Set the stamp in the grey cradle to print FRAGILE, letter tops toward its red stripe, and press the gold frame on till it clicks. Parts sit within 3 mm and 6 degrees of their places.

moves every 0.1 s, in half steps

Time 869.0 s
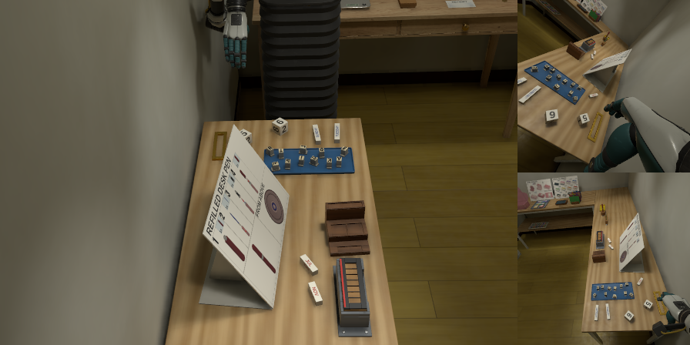C541 R467740679500600500495500400096t515488623i521606624m504606625r487607622l472604602e445744758

R503496503
Rm500498500
Ri498500500m500481499r500489501l500498501
Ri496500500m500456485r500458494l502476507
Ri495500500m502446462r502437467l506446496
Rm502461457r503451448l507440468
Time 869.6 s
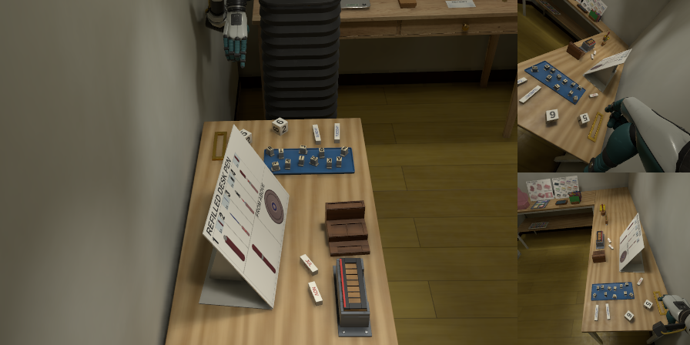C541 R467740679500600500495500400080t515488623i517606624m504560608r488560612l474575609e445744758

Ri498500500m502484471r502479458l505464455
Rl501490466
Rm500499494
Rm500500495r500500498l500502495
Rr500500498l500501497 B501502499
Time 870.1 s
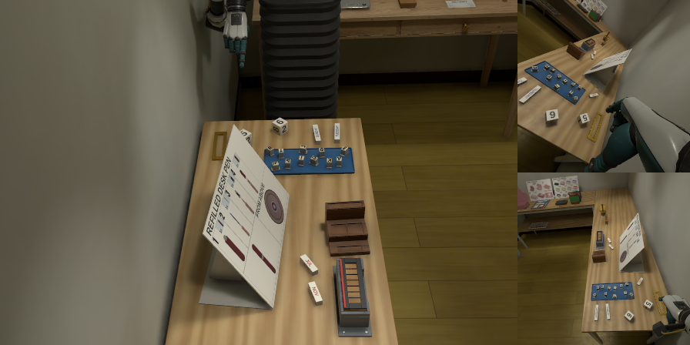C541 R467740679500600500495500400072t515488623i515606624m506544576r490539570l478539562e445744758

Rr500500498l501500498 B503507497
Rr500500498 B506513493
B509521489
Rr500501499 B512528486
Rr500501499 B514535483
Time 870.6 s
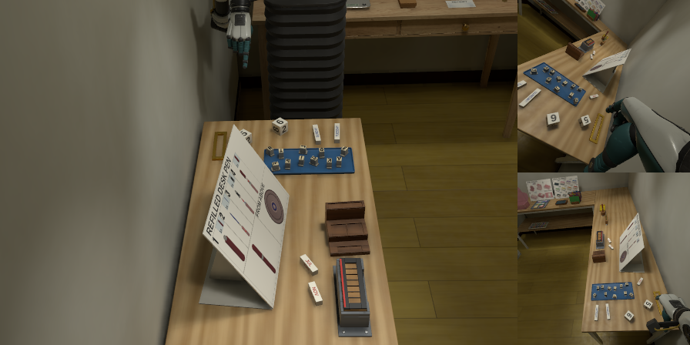C541 R471739677500600500493500400072t515488623i515606624m506544574r490539567l479539560e452744756

B517541479
R501498499 B520546475
B523551473
B524555471
B527561469
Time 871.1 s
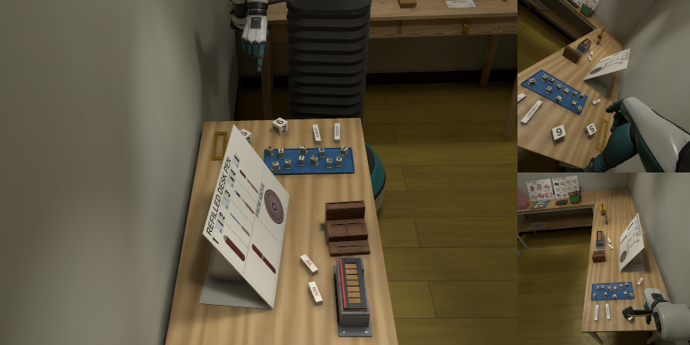C541 R484739670500600500484500401072t515488623i515606624m506544574r490540567l479539560e471744750

B528564467
B530567466
B530568465
B531569464
B531570463
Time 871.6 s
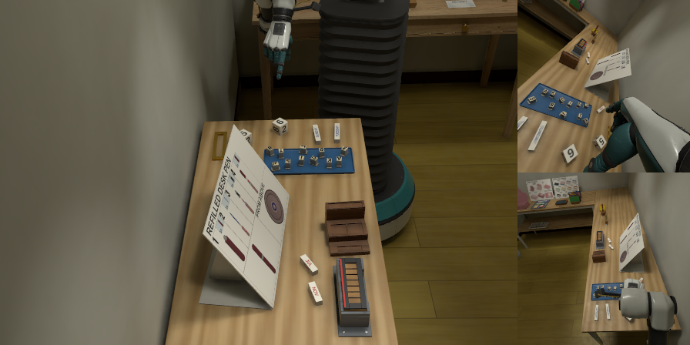C541 R502739658500600500472500404072t515488623i515606624m506544574r490540567l479539560e498744739

B531569464
B531568465
B530568465
B529566466
B527562468
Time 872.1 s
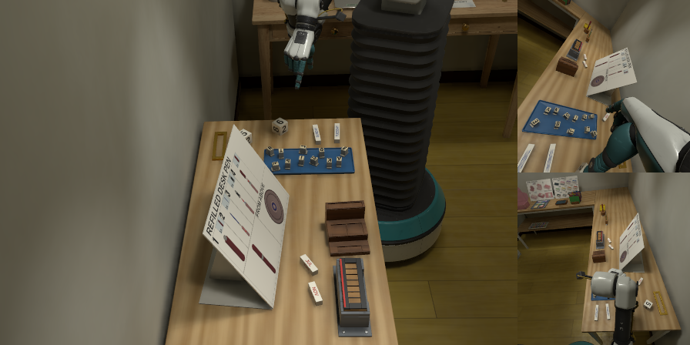C541 R517740643500600500460500408072t515488623i515606624m506544574r490540567l479539560e524744724

B526558470
B524555471
B522550474
B519544477
B517538480
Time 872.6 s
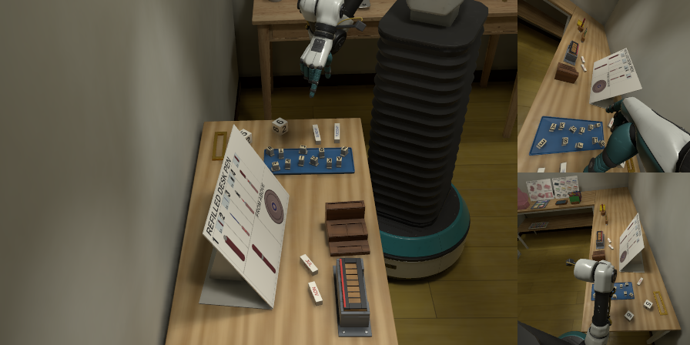C541 R528740630500600500451500413072t515488623i515606624m506544574r490540567l479539560e542744711

B514532484
B511526487
B507518491
B504511494
B503505497
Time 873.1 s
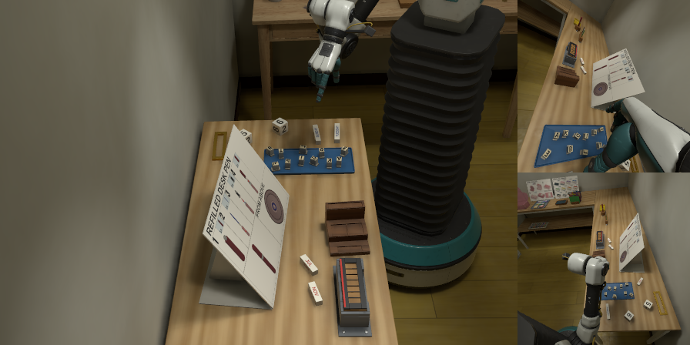C541 R532740624500600500448500415072t515488623i515606624m506544574r490540567l479539560e550744704

B504505499
B509511500
B516519500
B524527500
B530535501
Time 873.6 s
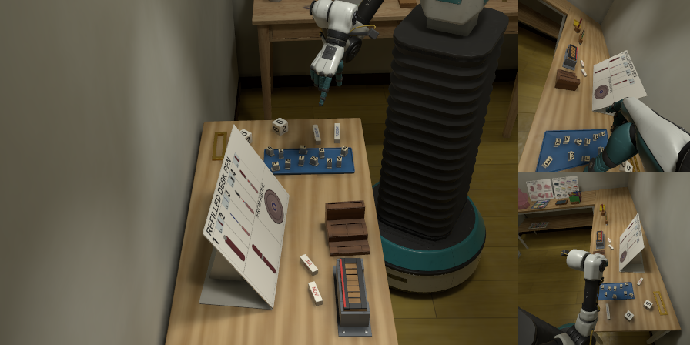C541 R535739617500600500447500415072t515488623i515606624m506544574r490540567l479539560e554744694

B535542501
B539546500
B543550500
B546552500
B547554500
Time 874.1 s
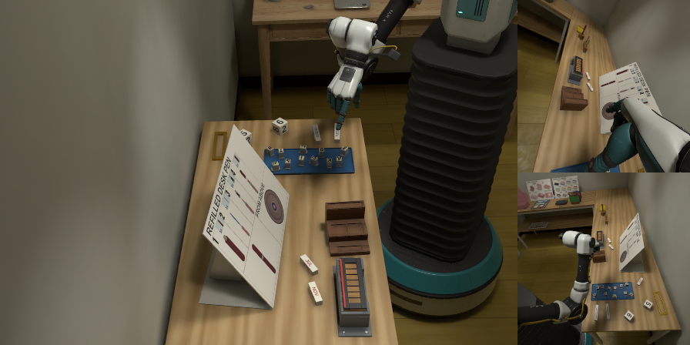C541 R544739586500600500447500415072t515488623i515606624m506544574r490540567l479539560e563744665

B548556500
B546555500
B545553500
B542549500
B539545500
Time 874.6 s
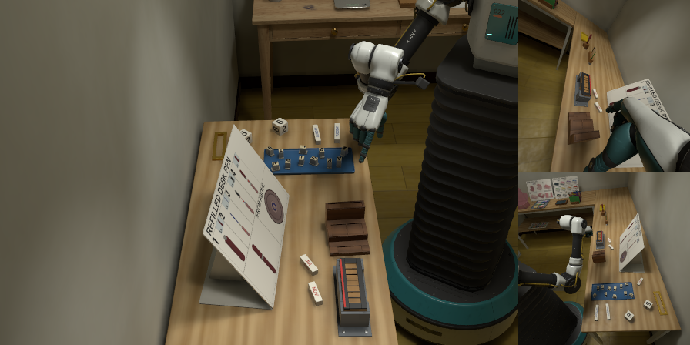C541 R556740551500600500447500415072t515488623i515606624m506544574r490540567l479539560e573744631

B534539500
B529533500
B523526500
B516519500
B509511500
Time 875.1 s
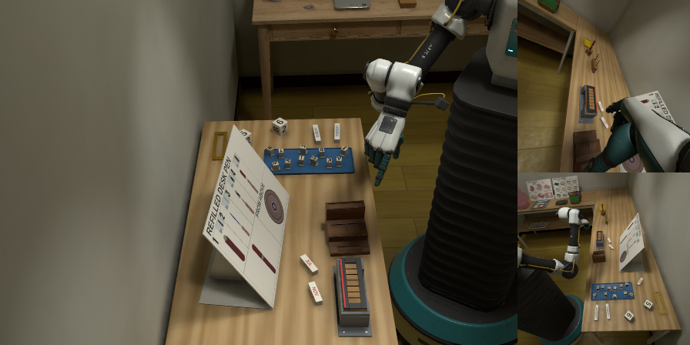C541 R562740531500600500447500415072t515488623i515606624m506544574r490540567l479539560e579744611

hold
hold
hold
R501498499
hold
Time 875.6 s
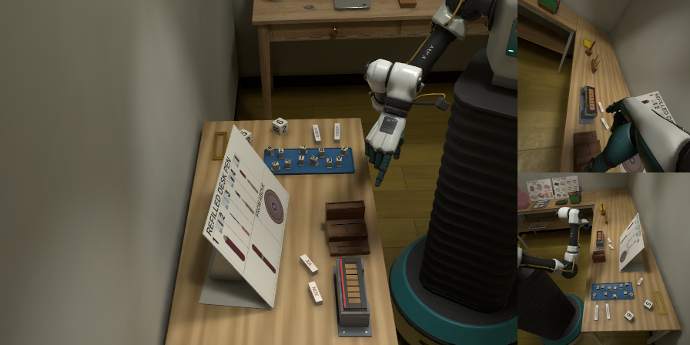C541 R562740531500600500447500415072t515488623i515606624m506544574r490540567l479539560e580744610

hold
hold
hold
hold
hold
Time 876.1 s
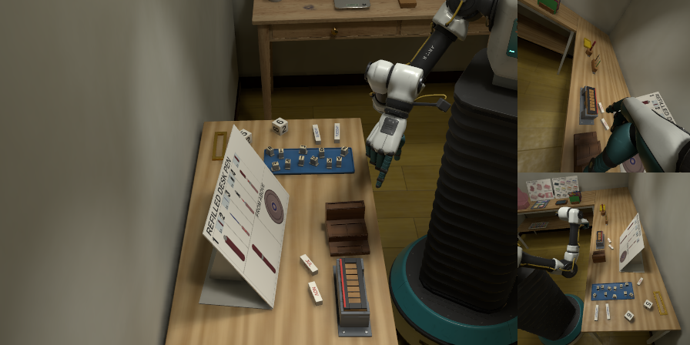C541 R562740530500600500447500415072t515488623i515606624m506544574r490540567l479539560e580744610

R504500499499500499500
R506504497497502497500
R504510496493504496500
R506514495489506491500
R507520493485506487500
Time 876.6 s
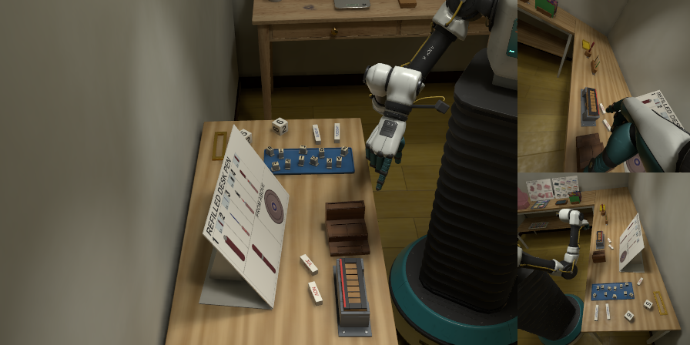C541 R563742529504600496445499416072t515488623i515606624m506544574r490540567l479539560e581745612

R510524493484508483500
R511528495481510480500
R513528493477514475500
R514530495475516471500
R514530498473518465500
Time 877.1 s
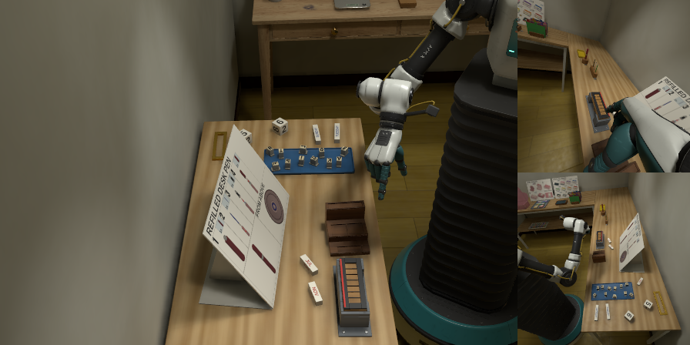C541 R566749527522595477437496423072t515488623i515606624m506544574r490540567l479539560e581747623

R514528500471520461500
R513524505469524455500
R511522509469528450500
R505518514469530447500
R498512518468534442500
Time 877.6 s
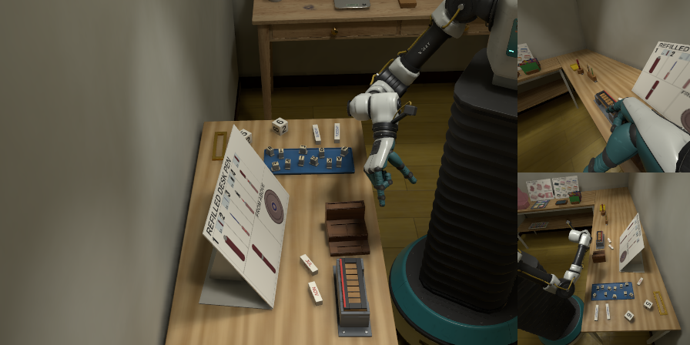C541 R569755527547571448422506438072t515488623i515606624m506544574r490540567l479539560e582748640

R488510525468538440500
R476506530468540437500
R466504537468542437500
R455502543469544435500
R448504549471546437500
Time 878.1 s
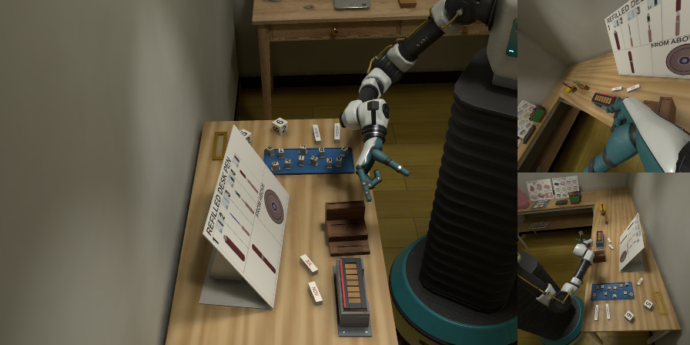C541 R562755534549524416416538462072t515488623i515606624m506544574r490540567l479539560e583744659

R438504556469550438500
R430506563469550441500
R424508569469550444500
R424510574472550450500
R424512577473550454500
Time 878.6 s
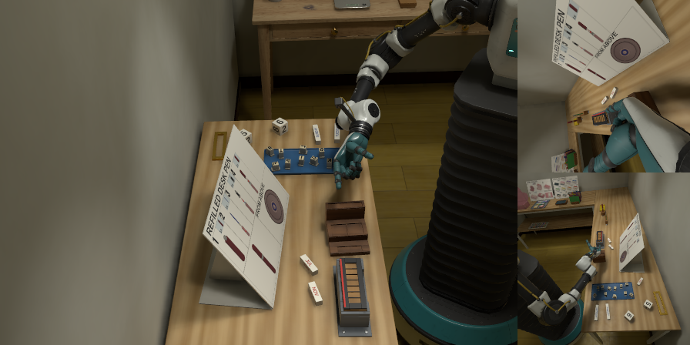C541 R542756550511484402432571481072t515488623i515606624m506544574r490540567l479539560e583736674

R428510579474548458500
R433510577474546464500
R438510577477542470500
R444510572480538475500
R454508565481534480500
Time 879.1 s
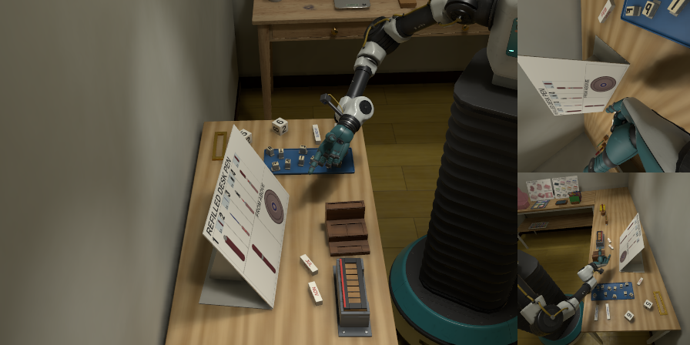C541 R523759571467468411450586487072t515488623i515606624m506544574r490540567l479539560e582728682

R461506558484530483500
R469504549488524487500
R476502539490520490500
R484502526492514494500
R491500514496508498500
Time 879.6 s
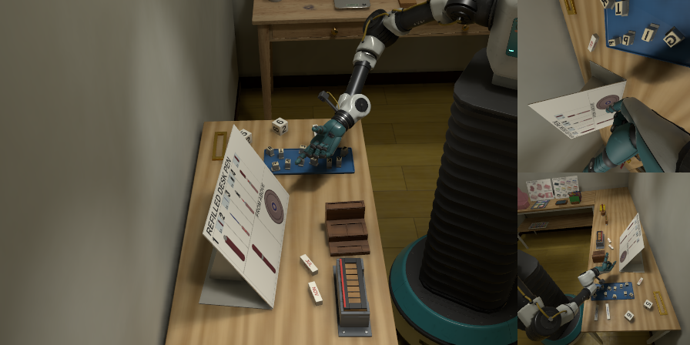C541 R514761584447463424458590486072t515488623i515606624m506544574r490540567l479539560e581724686

hold
R501498499500502500500
hold
hold
R502496496
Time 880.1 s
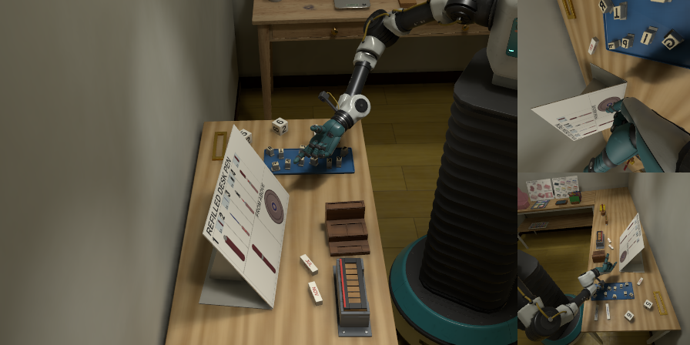C541 R513761585445463425457589487072t515488623i515606624m506544574r490540567l479539560e582724686

R500498500499504496500t500511502i500489502
R496500507493510490500
R492504518488518481500t500513501i500486501
R485508531482528473500t500510500i500489500
R476516545478536463500t500509499i500490499
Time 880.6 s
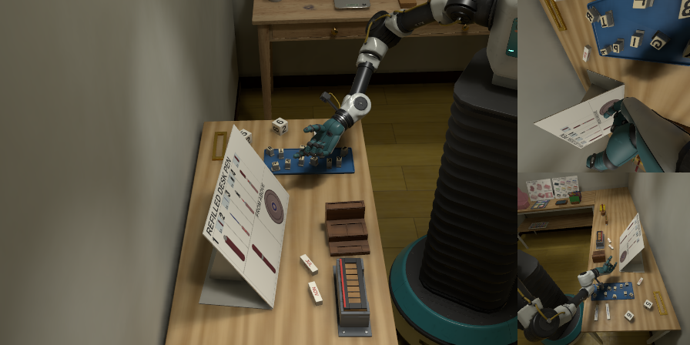C541 R511762589433465435467593484048t515503625i515588626m506544574r490540567l479539560e584726686

R466520554476544457500t500509499i500490499
R456522558475548453500t500510500i500488500
R450524555476548451500t500511500i500488500
R448522547476548448500t500510500i500495500
R447518534476546448500t500509500i500495500
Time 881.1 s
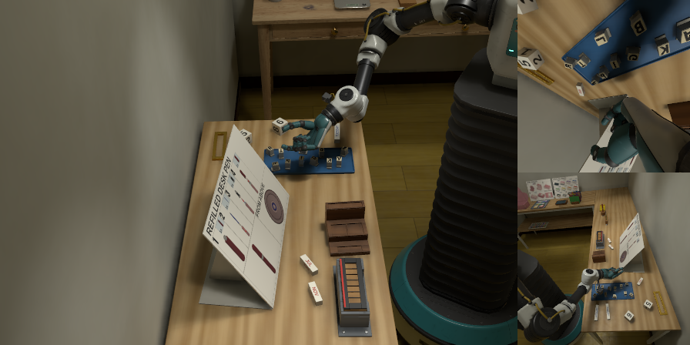C541 R498769605404489473497596471024t515519624i515572625m506544574r490540567l479539560e581723686

R447512520475546447500t500502499i500494499r500500499
R449508513475544447500t501515496i502479495m500500498r500500497l500501498
R453506509473542445500t500504499i500496499m500500499r500500499l500501500
R456506511473542445500t501516497i501489497m500500498r500501498l500500498
R463504510472540447500t499494502i498511503m500500501r500500501l500500501
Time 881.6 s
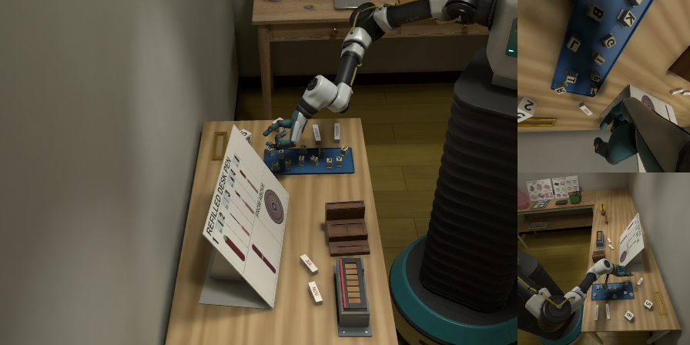C541 R485774610406532507523581446005t516531622i516560623m506544573r490540565l479539559e568715679

R474506511470538445500
R488506508469536444500i499510502m500500502
R500506506466534444500
R513508502465534445500
R521514499463534444500
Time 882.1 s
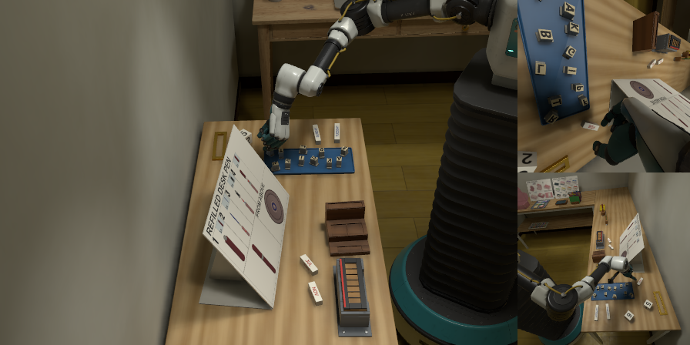C541 R483778613436575518533548419017t515524624i515569625m506544574r490540566l479539559e560706674

R527520494463532447500
R529528490463528452500
R526534492467524459500
R520534498473520465500
R516528499478516471500
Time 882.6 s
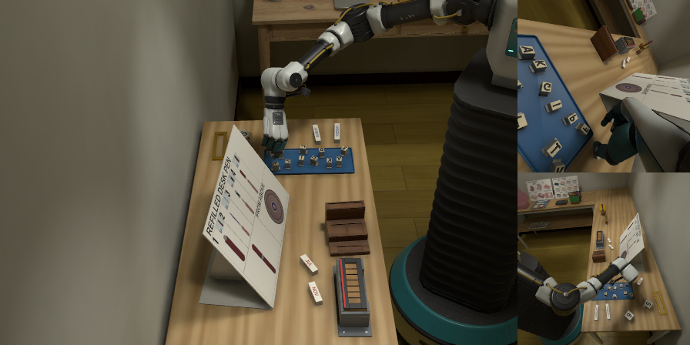C541 R490787611473596503524510403017t515524624i515569625m506544574r490540566l479539559e560712670

R511520498484510480500
R509512497490506490500
hold
hold
R503496500500500500500
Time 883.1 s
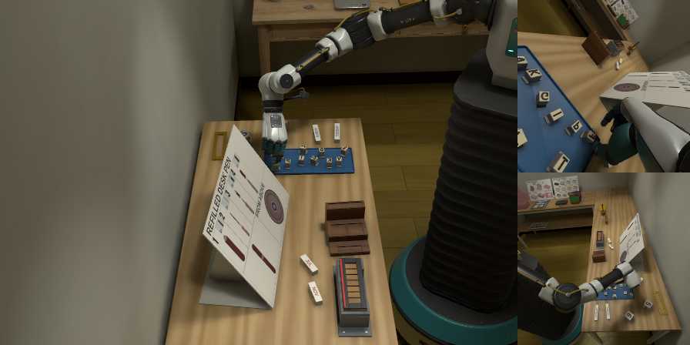C541 R491790611482598496519500402017t515524624i515569625m506544574r490540566l479539559e561715667

hold
hold
hold
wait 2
R506494500
R507492499
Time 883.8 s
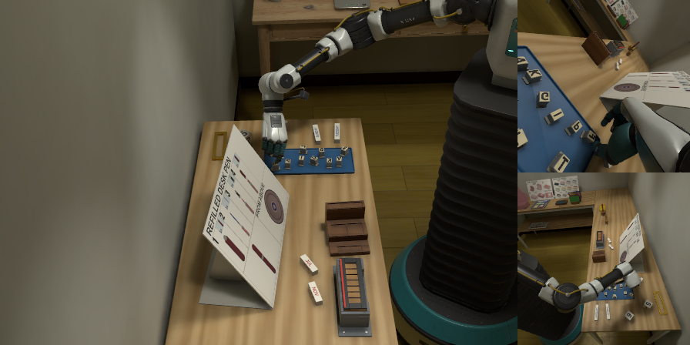C541 R492790611483598496519500402017t515524624i515569625m506544574r490540566l479539559e561715667

hold
hold
hold
R501506504
R501516507501500499500
R501526504
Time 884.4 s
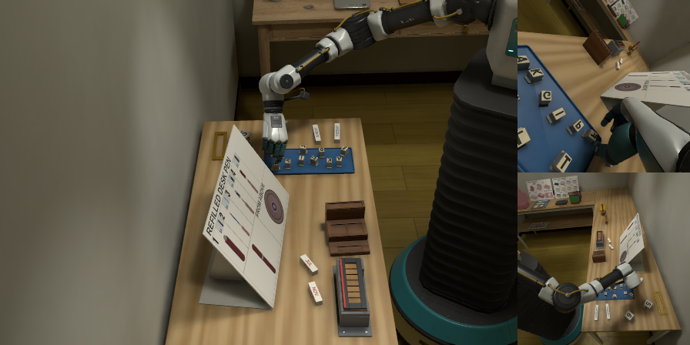C541 R492792611483598497519500402017t515524624i515569625m506544574r490540566l479539559e561716667

R503530500
R504524499
R504516499t501505500i500496500
R503506500
Rt500505500i500496500
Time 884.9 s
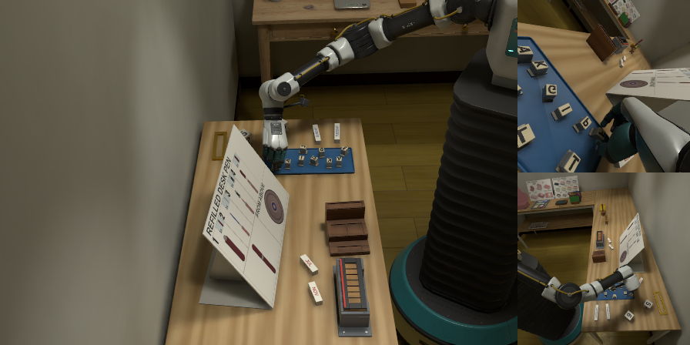C541 R492798611483599497519500402012t515528624i515566625m506544574r490540566l479539559e562721662

Rt500504500i500496500
Rt500504500i500496500
Ri500496500
Rt500504500i500495500
Ri500495500
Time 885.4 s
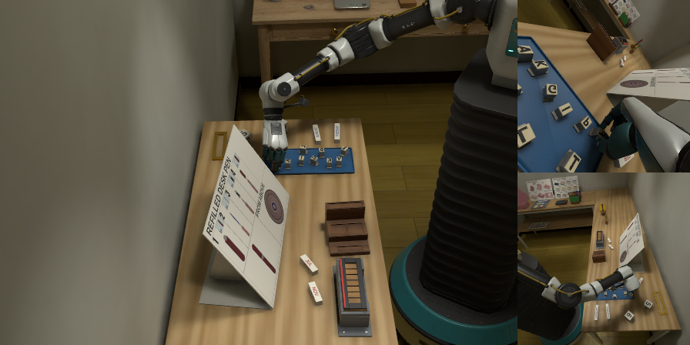C541 R492798611483599497519500402005t515532624i515561626m506544574r490540566l479539559e562721662

Rt500502499i500498499
Rt500506498i501494498m500500498r500500499l500500499
R503490500t501510496i502490496m500500497r500500497l501500497
R503474500t501511497m500500497
R507454499t501511497i502489497m500500497r500500497l501501497
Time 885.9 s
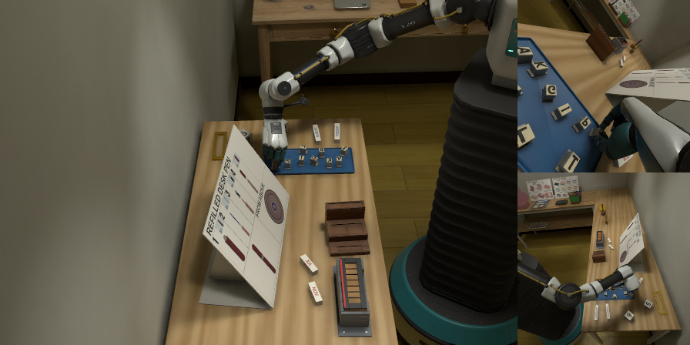C541 R492796611483599497519500402003t515533624i516560625m506544572r490540563l479539557e562720664

R517438495500496497500i501490497m500500497r500500497
R535434481500490492500m500500497l500500498
R555436459500484489500m500500497r500500497l500500498
R561448434499486487500
R552460412499492490500m500500497r500501497l500501498
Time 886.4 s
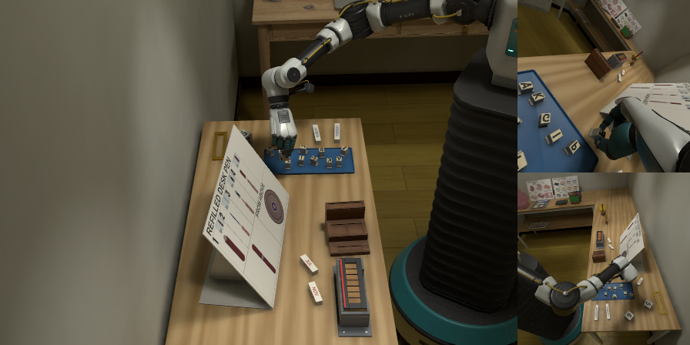C541 R501782604490599496527499404003t515534624i516560625m506544567r490540559l479540554e559708670

R536472395497498494500
R519478386497504497500m500500497l500501498
R511484383497508500500m500500497r500501499
R506486384497508500500
R506488384497508503500
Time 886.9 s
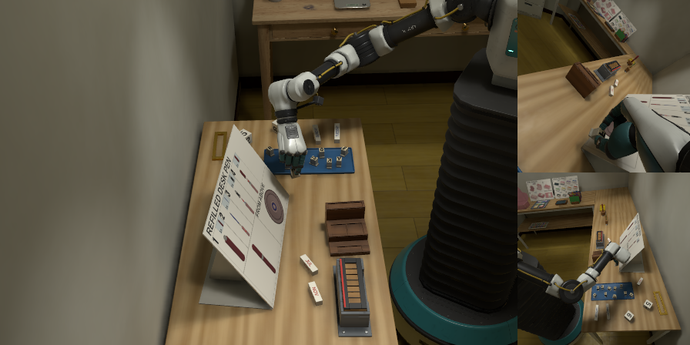C541 R506778577493600494525496403003t515534624i516560625m507544563r490541557l478541551e562727653

R505488383500510503500m500501499r499501499
R508488383500512503500
R511484383500512503500
R513484386501510504500
R516484386501510504500
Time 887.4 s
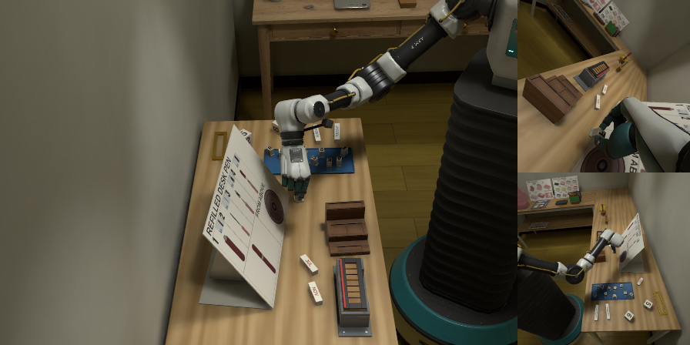C541 R507775547491599495516496401004t515534624i516560625m507545562r490542556l478542551e568736622

R522484386503512506500
R529484390503512506500
R537484391503512506500
R544484395503512506500
R555486401501510504500
